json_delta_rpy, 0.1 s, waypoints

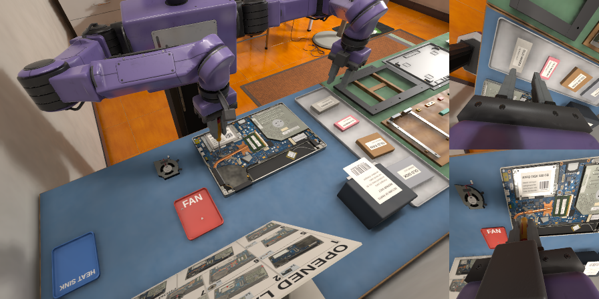R 426 2 931, 0 0 -100, -25 97 0, 16. L 350 429 922, 0 0 -100, 93 37 0, 34. Base. Camera 846 -97 1390, -60 16 -78, 31 95 -4

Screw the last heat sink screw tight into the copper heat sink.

{"right": {"position": {"x": -0.2, "y": -1.6, "z": -2.0}, "rotation": {"roll": 0.0, "pitch": 0.0, "yaw": -52.3}, "grip": 0.00}, "left": {"position": {"x": 0.7, "y": 0.2, "z": -0.2}, "rotation": {"roll": -0.3, "pitch": -0.1, "yaw": -0.1}}, "base": {"forward": 0.0, "left": 0.0, "turn_left": 0.1}}
